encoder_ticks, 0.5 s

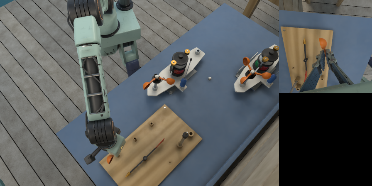R joints 17 49 9 67 -5 67 37, 626 -116 114, -5 5 -100, -71 -70 0, 7. Torso joints 379. Base. Camera 867 -96 1004, -45 15 -88, 31 95 0
2239,2605,2148,2813,1994,2815,2465,7,379,0,0,2048

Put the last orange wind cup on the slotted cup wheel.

2268,2470,2257,2946,1909,2829,2036,0,379,0,0,2048
